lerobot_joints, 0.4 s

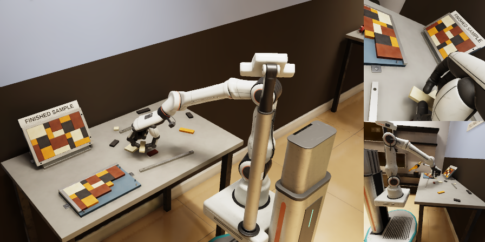R joints -20 -7 123 32 34 -67, 514 267 905, 9 8 -99, 66 74 12, 9, tips 24 45 154, 25 85 156, 9 64 89, -14 61 80, -31 60 72. Torso joints 350. Base. Camera -754 1153 1982, 64 -57 -52, -66 -75 2
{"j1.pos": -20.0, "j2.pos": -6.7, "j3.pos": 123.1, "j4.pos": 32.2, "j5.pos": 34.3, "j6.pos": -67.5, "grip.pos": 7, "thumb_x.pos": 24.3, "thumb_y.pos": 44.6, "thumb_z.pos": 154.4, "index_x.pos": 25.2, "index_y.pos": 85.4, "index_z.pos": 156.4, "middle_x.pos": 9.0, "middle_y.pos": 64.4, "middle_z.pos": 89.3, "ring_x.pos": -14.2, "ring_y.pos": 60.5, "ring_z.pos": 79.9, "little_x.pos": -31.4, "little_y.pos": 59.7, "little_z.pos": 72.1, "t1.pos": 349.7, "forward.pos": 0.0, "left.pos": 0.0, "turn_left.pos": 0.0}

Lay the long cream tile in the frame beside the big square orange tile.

{"j1.pos": -30.8, "j2.pos": -9.8, "j3.pos": 126.8, "j4.pos": 15.6, "j5.pos": 21.6, "j6.pos": -33.0, "grip.pos": 0, "thumb_x.pos": 25.5, "thumb_y.pos": 55.2, "thumb_z.pos": 150.0, "index_x.pos": 26.8, "index_y.pos": 75.6, "index_z.pos": 151.9, "middle_x.pos": 9.1, "middle_y.pos": 64.5, "middle_z.pos": 89.3, "ring_x.pos": -14.8, "ring_y.pos": 60.2, "ring_z.pos": 80.2, "little_x.pos": -30.8, "little_y.pos": 59.7, "little_z.pos": 72.0, "t1.pos": 349.7, "forward.pos": 0.0, "left.pos": 0.0, "turn_left.pos": 0.0}
